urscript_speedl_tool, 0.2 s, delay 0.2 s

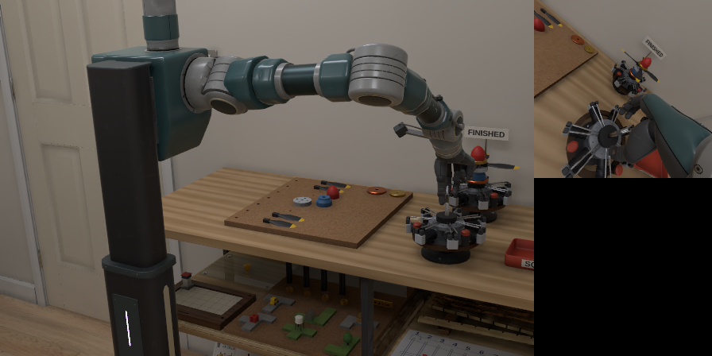R 401 542 1522, 0 100 0, 51 0 86, 60, tips 15 9 124, 24 84 126, 6 83 125, -10 40 63, -22 39 57. Base. Camera 695, -1 30 95, 100 5 0

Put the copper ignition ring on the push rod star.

speedl(in_tool([0.000, 0.000, 0.000, 0.00, 0.00, 0.00]), a=5)
rq_move(99)
set_thumb([0.000, 0.000, 0.000])
set_index([0.000, 0.000, 0.000])
set_middle([0.000, 0.000, 0.000])
set_ring([0.001, 0.000, 0.005])
set_little([0.000, 0.000, 0.000])
set_base([0.000, 0.000, 0.00])
